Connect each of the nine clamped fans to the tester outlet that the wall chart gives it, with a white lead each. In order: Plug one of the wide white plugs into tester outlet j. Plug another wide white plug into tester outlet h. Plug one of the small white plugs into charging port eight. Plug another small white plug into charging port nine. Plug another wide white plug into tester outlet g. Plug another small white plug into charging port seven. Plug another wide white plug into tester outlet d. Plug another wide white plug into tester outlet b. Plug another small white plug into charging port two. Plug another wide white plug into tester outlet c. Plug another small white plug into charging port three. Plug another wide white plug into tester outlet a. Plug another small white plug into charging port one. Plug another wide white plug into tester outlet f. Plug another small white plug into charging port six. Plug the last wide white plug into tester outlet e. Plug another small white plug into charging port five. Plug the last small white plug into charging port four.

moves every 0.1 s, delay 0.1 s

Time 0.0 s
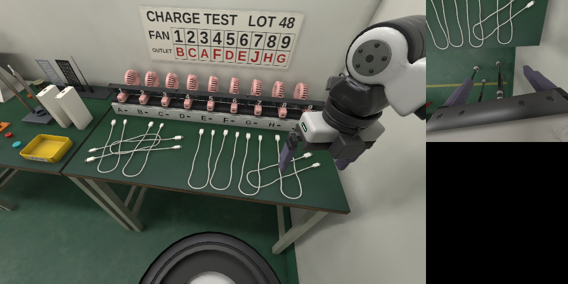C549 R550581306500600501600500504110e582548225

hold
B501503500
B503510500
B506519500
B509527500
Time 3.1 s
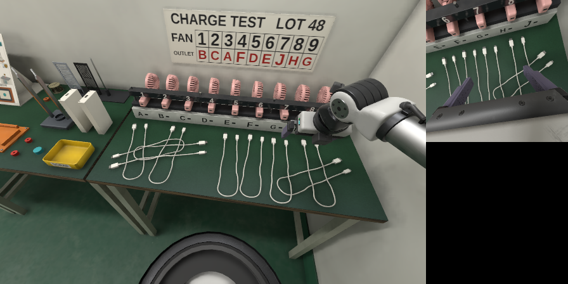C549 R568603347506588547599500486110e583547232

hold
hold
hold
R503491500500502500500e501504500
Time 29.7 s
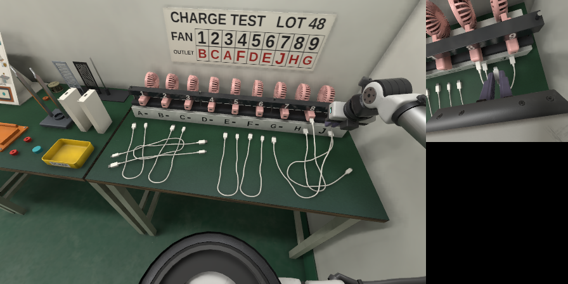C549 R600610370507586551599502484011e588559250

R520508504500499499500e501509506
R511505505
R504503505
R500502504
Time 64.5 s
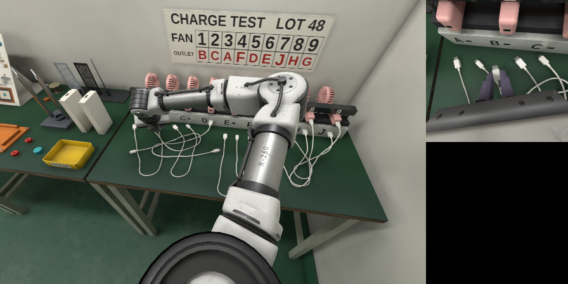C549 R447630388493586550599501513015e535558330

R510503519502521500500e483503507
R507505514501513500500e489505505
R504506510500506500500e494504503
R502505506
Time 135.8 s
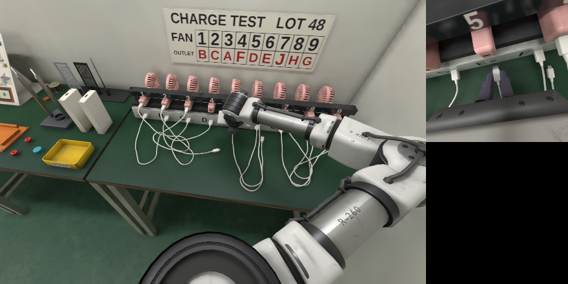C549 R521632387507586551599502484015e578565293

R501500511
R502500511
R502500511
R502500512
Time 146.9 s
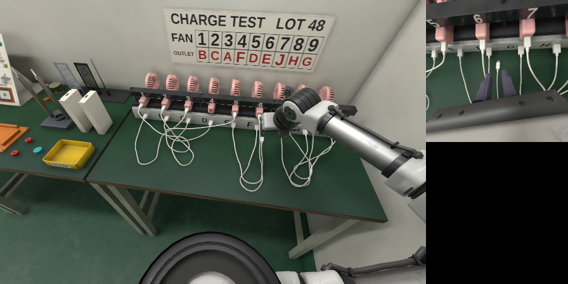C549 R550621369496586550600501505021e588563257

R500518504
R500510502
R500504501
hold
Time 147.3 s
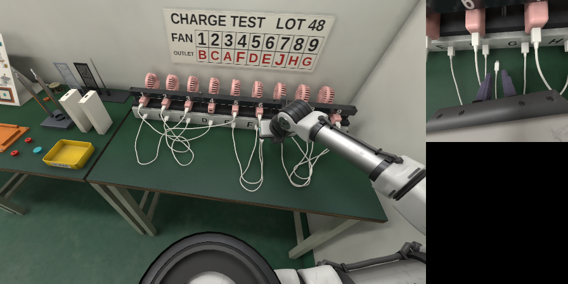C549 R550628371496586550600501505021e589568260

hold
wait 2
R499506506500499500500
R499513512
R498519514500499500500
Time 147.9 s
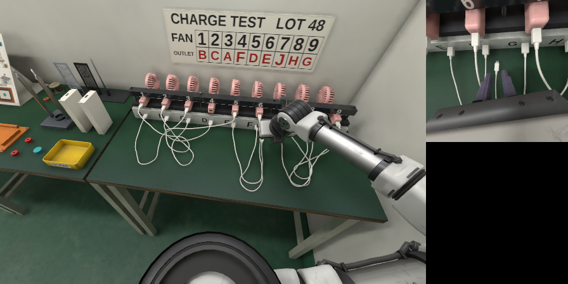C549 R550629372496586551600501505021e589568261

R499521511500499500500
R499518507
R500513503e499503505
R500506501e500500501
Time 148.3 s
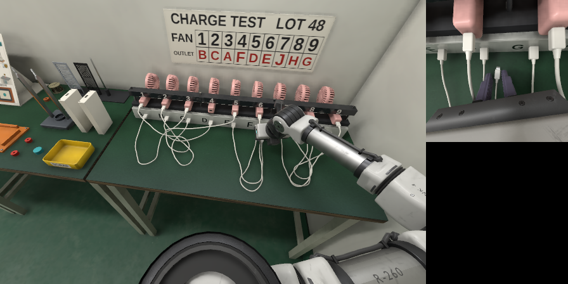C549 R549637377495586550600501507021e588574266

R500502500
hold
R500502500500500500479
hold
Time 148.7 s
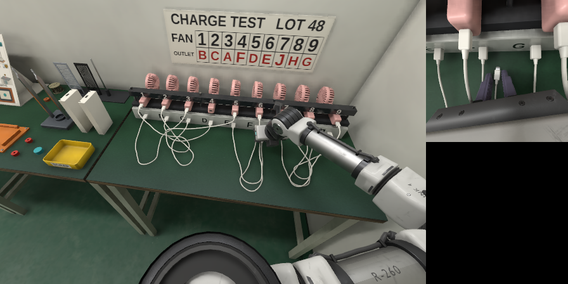C549 R549638377496586551600501507021e588574267

hold
hold
hold
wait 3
R506493499
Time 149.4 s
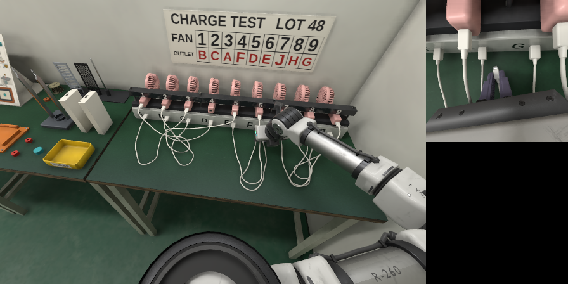C549 R550638377496586551600501506011e588574266

R513481499
R514464499
R509452499e499474492
R501445500e496467498
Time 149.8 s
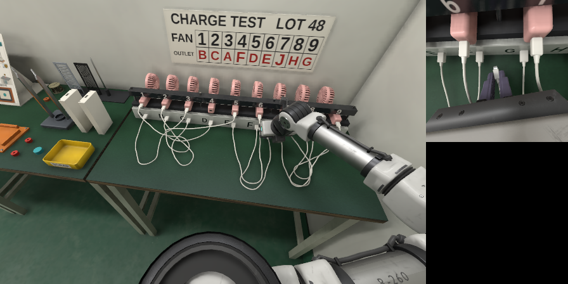C549 R553630377496586551600501507011e588570264

R491446502499501500500
R470466504500504500500
R450489507500506500500e490482529
R439502509500506500500e487484538
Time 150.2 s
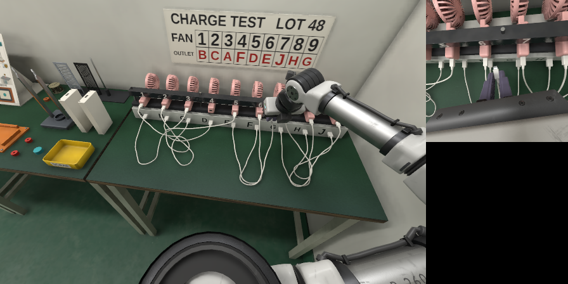C549 R549610377497586550600501504011e586558265

R438504508500506500500e484486542
R438505507501506500500e480488545
R439505508501507500500e477491547
R442504508501506500500e474494547
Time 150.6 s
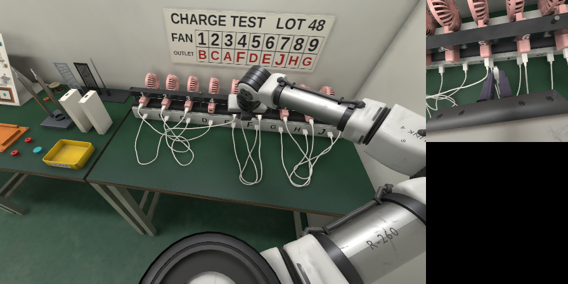C549 R523611381502586551600501495011e580552283

R447504507500506500500e472495544
R459507509500504500500e474498537
R472510511500503500500
R486510510
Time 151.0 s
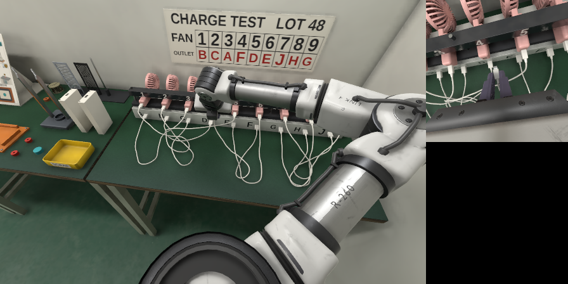C549 R501613384506586550599501486011e568550301

R495507508
R500504505
R501503502
hold
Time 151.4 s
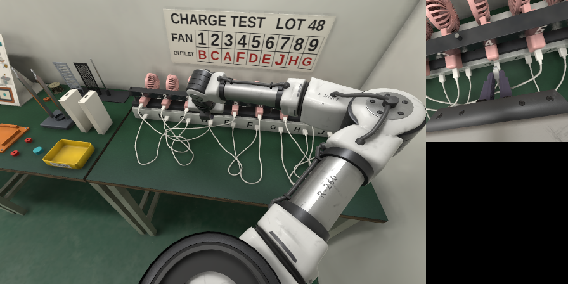C549 R497617388507586550599501485011e565552306

R500500501
hold
R500500500
hold
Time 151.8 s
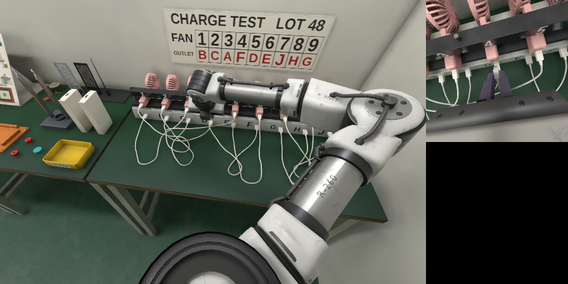C549 R497617388506586550599501485011e565552306

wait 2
R500500504
R500500508
R501500511
R501500511
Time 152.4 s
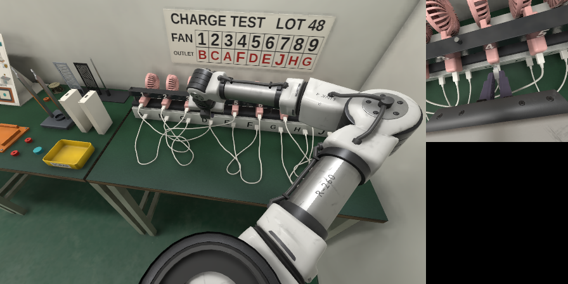C549 R497617390506586550599501485011e565553307

R501500511
R502500511
R502500510
hold
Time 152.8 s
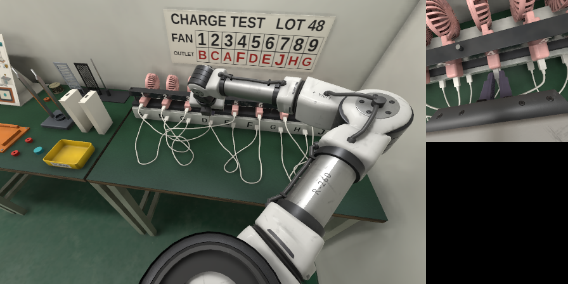C549 R497617393506587549599501485011e564554309

R501500502
R500500499e501496497
R500500498
hold
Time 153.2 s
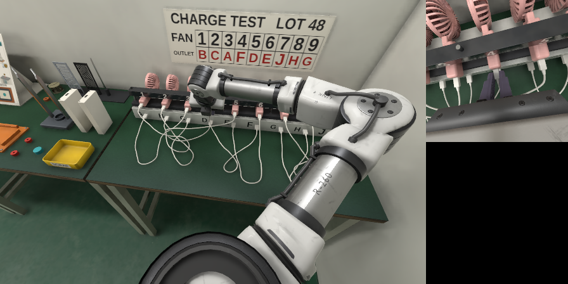C549 R497617393506586550599501485011e564553308

R500500499
hold
R500500499500500500510
hold
R500500500
hold
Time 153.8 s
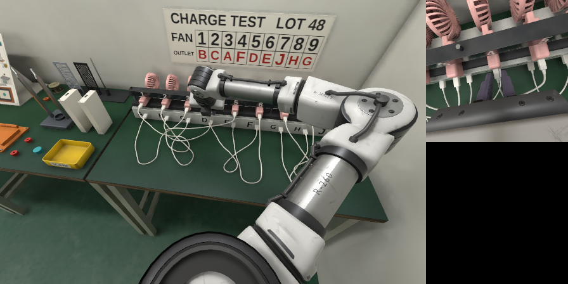C549 R497617393506586551599501485021e564553308

hold
hold
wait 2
R499489494
R498478486
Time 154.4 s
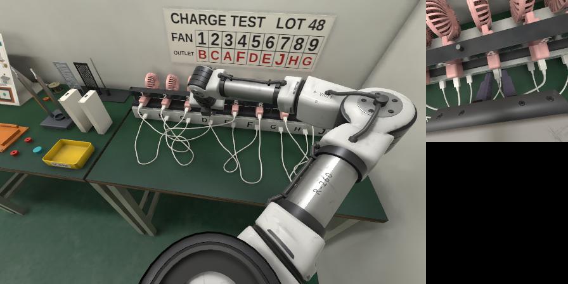C549 R497617393506586551599501485021e564553308

R493470473e507490488
R488467462500501500539e508494488
R483471452e506490488
R479478447499500500500e504495492
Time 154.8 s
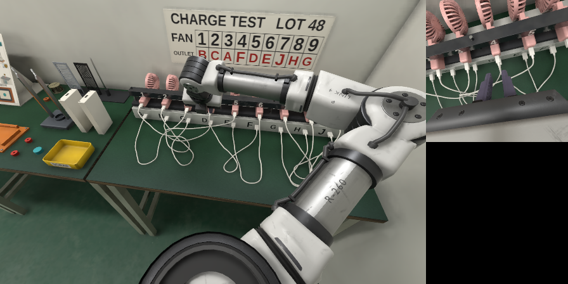C549 R494604380506586551599502485021e566550304

R478483447e502502498
R479486451
R484489462499500500500
R488492472
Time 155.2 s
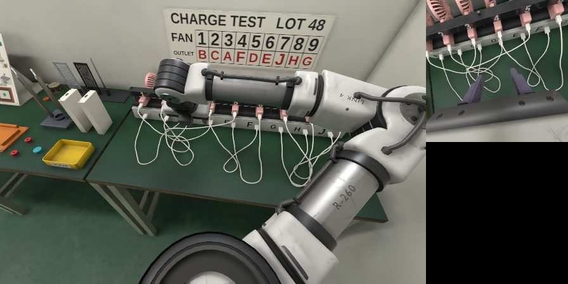C549 R485597358506586551599501485060e567548301

R493496483
R496498491499500500500
hold
hold
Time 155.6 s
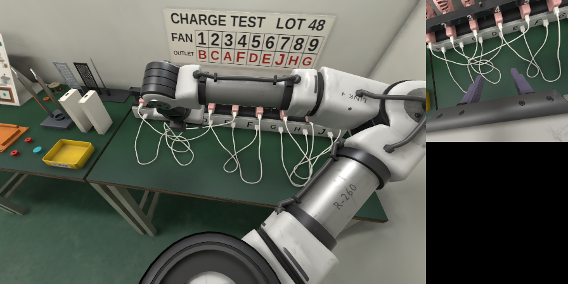C549 R482595352506587550599501485060e566546302

hold
hold
hold
hold
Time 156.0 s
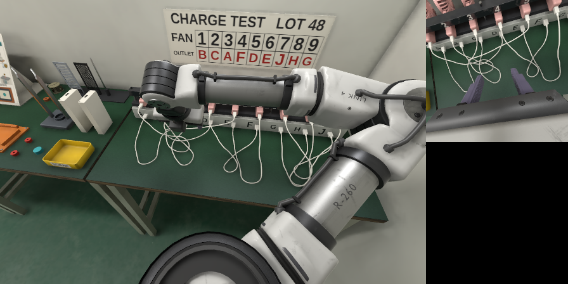C549 R482595352506587550599501485060e566546302

hold
hold
hold
hold
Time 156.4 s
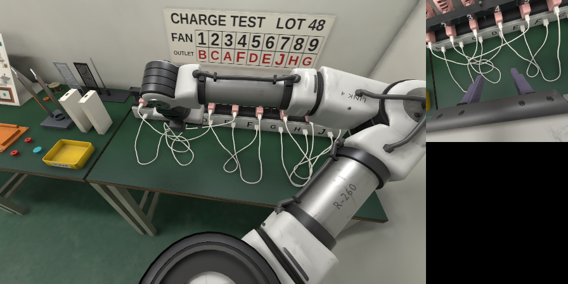C549 R482595352506587549599501485060e566546302

done
